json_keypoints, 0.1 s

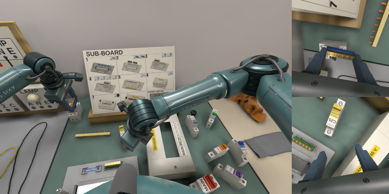R 362 -5 96, 24 11 -96, 72 -68 10, 61. L 552 259 135, 19 -3 -98, -98 11 -19, 56. Base. Head -7 43. Camera 112 -10 541, 73 -9 -68, -13 -99 0
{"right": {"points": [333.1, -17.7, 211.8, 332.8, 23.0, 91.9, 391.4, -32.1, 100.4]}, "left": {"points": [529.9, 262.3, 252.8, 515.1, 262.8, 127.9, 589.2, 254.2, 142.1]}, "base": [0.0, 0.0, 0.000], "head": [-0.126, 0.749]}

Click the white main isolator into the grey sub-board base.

{"right": {"points": [342.3, -53.3, 217.6, 335.4, -23.0, 94.8, 408.2, -55.2, 109.5]}, "left": {"points": [463.5, 260.9, 247.3, 467.0, 274.8, 123.6, 525.1, 247.4, 139.9]}, "base": [-0.1, 0.1, 0.000], "head": [-0.128, 0.749]}
